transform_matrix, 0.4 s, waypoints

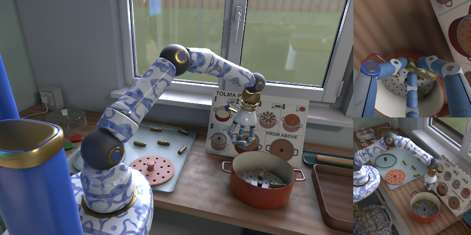R 495 -335 144, -4 10 -99, 50 -86 -11, 19, tips 0 -18 146, 16 9 146, -15 8 146. Base. Camera -427 -357 702, 85 27 -45, 30 -95 1
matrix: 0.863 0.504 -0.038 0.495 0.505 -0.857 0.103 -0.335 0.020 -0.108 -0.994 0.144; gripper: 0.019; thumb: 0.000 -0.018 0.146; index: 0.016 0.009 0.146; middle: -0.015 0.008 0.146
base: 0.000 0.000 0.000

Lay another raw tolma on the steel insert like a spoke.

matrix: 0.652 0.756 -0.066 0.441 0.758 -0.647 0.078 -0.470 0.016 -0.101 -0.995 0.136; gripper: 0.005; thumb: 0.000 -0.017 0.146; index: 0.014 0.008 0.146; middle: -0.013 0.007 0.145
